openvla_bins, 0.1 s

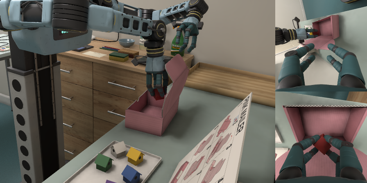R 75 2 1014, 10 94 31, 37 -33 87, 8, tips 19 -10 130, 19 14 130, -19 11 130, -19 -15 130. L 188 -187 1143, -35 85 -40, 37 52 77, 33, tips 18 24 131, 19 -25 131, -19 -24 131, -19 24 131. Base. Camera 1313, 5 -92 -39

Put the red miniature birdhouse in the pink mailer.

131 138 137 128 129 127 0 128 128 128 128 128 128 128 128 128 128 128 128 128 128 128 128 128 128 74 128 128 128 128 128 128 128 128 128 128 128 128 128 128 128
